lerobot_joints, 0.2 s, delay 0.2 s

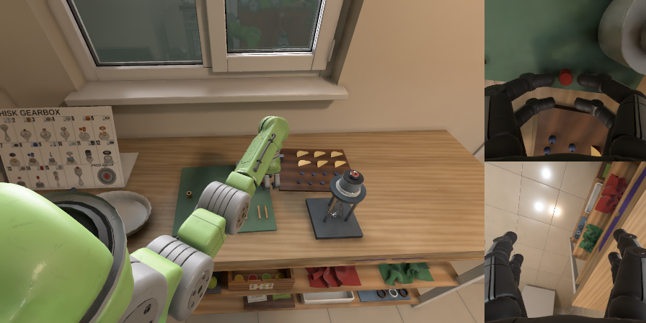R joints 30 0 95 22 108 161 28, 473 -426 185, 0 0 -100, 64 77 0, 126, tips 18 -74 147, 18 74 147, -18 74 147, -18 -74 147. L joints 2 31 36 30 41 -120 -103, 644 218 16, 0 0 -100, 78 62 0, 26, tips 19 21 131, 18 -21 130, -18 -21 131, -18 21 131. Torso joints 699. Base. Head 28 46. Camera 106 37 707, 61 33 -72, 47 -88 0
{"right_j1.pos": 30.3, "right_j2.pos": 0.1, "right_j3.pos": 95.5, "right_j4.pos": 22.1, "right_j5.pos": 108.3, "right_j6.pos": 161.3, "right_j7.pos": 27.8, "right_grip.pos": 100, "right_thumb_x.pos": 18.4, "right_thumb_y.pos": -73.8, "right_thumb_z.pos": 146.7, "right_index_x.pos": 18.4, "right_index_y.pos": 73.7, "right_index_z.pos": 146.7, "right_middle_x.pos": -18.4, "right_middle_y.pos": 73.7, "right_middle_z.pos": 146.7, "right_ring_x.pos": -18.4, "right_ring_y.pos": -73.7, "right_ring_z.pos": 146.7, "left_j1.pos": 2.1, "left_j2.pos": 30.9, "left_j3.pos": 36.2, "left_j4.pos": 29.8, "left_j5.pos": 40.7, "left_j6.pos": -119.7, "left_j7.pos": -103.0, "left_grip.pos": 21, "left_thumb_x.pos": 18.6, "left_thumb_y.pos": 21.5, "left_thumb_z.pos": 131.0, "left_index_x.pos": 18.4, "left_index_y.pos": -21.0, "left_index_z.pos": 130.2, "left_middle_x.pos": -18.4, "left_middle_y.pos": -21.0, "left_middle_z.pos": 130.8, "left_ring_x.pos": -18.4, "left_ring_y.pos": 20.5, "left_ring_z.pos": 130.6, "t1.pos": 698.7, "forward.pos": 0.0, "left.pos": 0.0, "turn_left.pos": 0.0, "pan.pos": 28.0, "tilt.pos": 45.8}

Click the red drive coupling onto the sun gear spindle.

{"right_j1.pos": 30.3, "right_j2.pos": 0.1, "right_j3.pos": 95.4, "right_j4.pos": 22.1, "right_j5.pos": 108.3, "right_j6.pos": 161.3, "right_j7.pos": 27.8, "right_grip.pos": 100, "right_thumb_x.pos": 18.4, "right_thumb_y.pos": -73.8, "right_thumb_z.pos": 146.7, "right_index_x.pos": 18.4, "right_index_y.pos": 73.6, "right_index_z.pos": 146.7, "right_middle_x.pos": -18.4, "right_middle_y.pos": 73.6, "right_middle_z.pos": 146.7, "right_ring_x.pos": -18.4, "right_ring_y.pos": -73.6, "right_ring_z.pos": 146.7, "left_j1.pos": 2.1, "left_j2.pos": 31.0, "left_j3.pos": 35.4, "left_j4.pos": 29.9, "left_j5.pos": 40.1, "left_j6.pos": -118.7, "left_j7.pos": -103.5, "left_grip.pos": 21, "left_thumb_x.pos": 18.6, "left_thumb_y.pos": 21.4, "left_thumb_z.pos": 131.0, "left_index_x.pos": 18.4, "left_index_y.pos": -21.1, "left_index_z.pos": 130.1, "left_middle_x.pos": -18.4, "left_middle_y.pos": -21.3, "left_middle_z.pos": 130.4, "left_ring_x.pos": -18.4, "left_ring_y.pos": 20.7, "left_ring_z.pos": 130.2, "t1.pos": 698.7, "forward.pos": 0.0, "left.pos": 0.0, "turn_left.pos": 0.0, "pan.pos": 28.0, "tilt.pos": 45.8}
